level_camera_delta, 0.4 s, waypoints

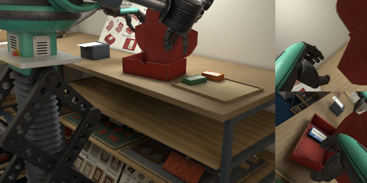R 152 262 1299, 0 100 0, -74 0 67, 70, tips 15 4 125, 21 89 125, 4 90 125, -12 90 121, -27 91 108. L 10 213 1600, 46 86 21, -79 51 -36, 43, tips 15 -18 125, 21 -76 125, 4 -76 125, -13 -77 122, -28 -79 109. Base. Camera 1205, 0 32 95, 100 1 0

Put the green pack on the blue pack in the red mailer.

R562509418500525500506t500497500i500503500m500503500r500503500l500503499 L501500500500500501501t500500500i500500500m500500500r500500500l500500500 B500500500
